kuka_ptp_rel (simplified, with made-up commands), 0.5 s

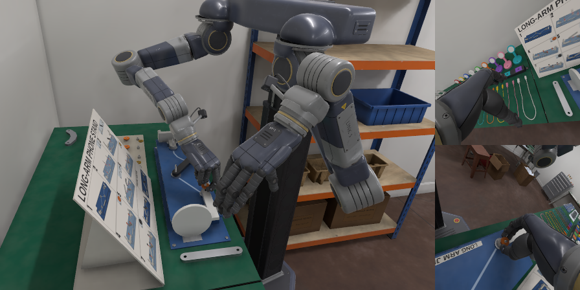R joints 13 69 -105 101 -96 47 149, 256 101 86, -1 0 -100, -43 90 0, 16, tips 15 30 124, 24 60 126, 7 62 126, -10 43 56, -22 42 51. L joints 91 49 -41 123 65 -110 -1, 337 399 279, 0 0 -100, -100 0 0, 96, tips 15 12 123, 21 -106 124, 4 -106 125, -13 -107 122, -28 -104 102. Torso joints 619. Base. Camera 627 754 613, -46 -75 -47, -87 49 6

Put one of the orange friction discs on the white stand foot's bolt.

R: PTP_REL {A1 -0.23, A2 -0.62, A3 -0.51, A4 -0.83, A5 -0.27, A6 -0.53, A7 -0.55}
R: GRIP(19.4)
R: SET_thumb({thumb_x -1.1, thumb_y -11.0, thumb_z 2.7})
R: SET_index({index_x 1.2, index_y 8.0, index_z 1.9})
R: SET_middle({middle_x 0.3, middle_y 7.1, middle_z 2.4})
